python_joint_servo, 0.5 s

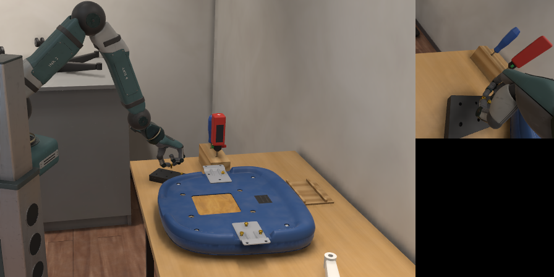R joints 50 38 123 -21 0, 398 -384 43, 4 -4 -100, 63 -77 5, 1, tips 17 34 106, 18 57 108, 7 43 71. Torso joints 560. Base. Camera -1284 -861 787, 92 19 -34, 21 -98 3
arm.servo_j([0.879, 0.662, 2.152, -0.369, 0.007])
arm.gripper.move(0.001)
arm.move_thumb(0.017, 0.034, 0.106)
arm.move_index(0.018, 0.057, 0.108)
arm.move_middle(0.007, 0.043, 0.071)
torso.move(0.560)
base.move(0.000, 0.000, 0.000)

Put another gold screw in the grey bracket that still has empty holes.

arm.servo_j([0.980, 0.513, 2.109, -0.182, 0.006])
arm.gripper.move(0.000)
arm.move_thumb(0.018, 0.036, 0.105)
arm.move_index(0.018, 0.055, 0.107)
arm.move_middle(0.006, 0.043, 0.071)
